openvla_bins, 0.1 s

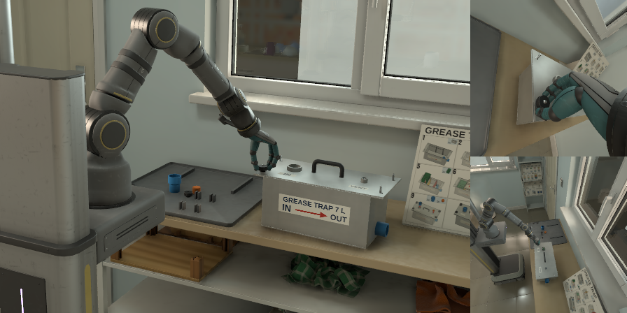R 78 26 1798, -2 96 28, 91 -9 41, 23, tips 12 19 105, 18 56 106, 3 53 106. Base. Camera 692, 3 -96 -28

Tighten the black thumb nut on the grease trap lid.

128 128 128 128 128 128 14 129 136 125 128 124 126 128 125 127 128 128 128
